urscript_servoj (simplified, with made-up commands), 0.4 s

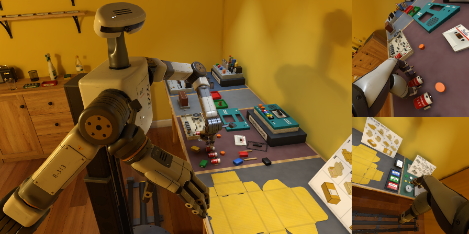R joints -50 71 95 119 93 -98 10, 326 -502 491, 0 0 -100, 100 0 0, 96, tips 15 -12 123, 21 106 124, 4 106 125, -13 107 122, -28 104 102. L joints 66 50 -113 107 -123 94 -3, 371 338 43, 0 0 -100, 30 -96 0, 34, tips 15 -22 124, 24 -72 125, 6 -71 125, -10 -40 66, -22 -39 60. Torso joints 819. Base. Camera 408 -871 891, -16 86 -48, 99 16 -5
right: servoj([-0.8694, 1.2323, 1.6661, 2.0805, 1.6273, -1.7079, 0.1741])
right: rq_move(0)
right: set_thumb([0.015, -0.012, 0.123])
right: set_index([0.021, 0.106, 0.124])
right: set_middle([0.004, 0.106, 0.125])
right: set_ring([-0.013, 0.107, 0.122])
right: set_little([-0.028, 0.104, 0.102])
left: servoj([1.1573, 0.8763, -1.9714, 1.8665, -2.1449, 1.6468, -0.0561])
left: rq_move(165)
left: set_thumb([0.015, -0.022, 0.124])
left: set_index([0.024, -0.072, 0.125])
left: set_middle([0.006, -0.071, 0.125])
left: set_ring([-0.010, -0.040, 0.066])
left: set_little([-0.022, -0.039, 0.060])
set_torso([0.819])
set_base([0.000, 0.000, 0.0000])

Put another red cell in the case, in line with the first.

left: servoj([1.1323, 0.8567, -1.9764, 1.8288, -2.1583, 1.6216, -0.0556])
left: set_thumb([0.015, -0.023, 0.124])
left: set_little([-0.021, -0.039, 0.060])
set_base([0.000, 0.000, 0.0002])
